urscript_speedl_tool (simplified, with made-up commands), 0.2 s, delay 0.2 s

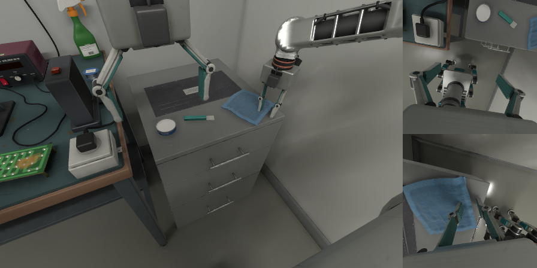R 253 443 538, 0 100 0, 76 0 -65, 38. L -69 207 259, 0 100 0, 92 0 38, 144. Camera 1224, 0 73 68, 100 0 0

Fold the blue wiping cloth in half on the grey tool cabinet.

right: speedl(in_tool([-0.001, -0.026, 0.007, -0.01, 0.03, -0.03]), a=5)
right: rq_move(238)
left: speedl(in_tool([0.000, 0.000, 0.000, 0.00, 0.00, 0.00]), a=5)
left: rq_move(0)
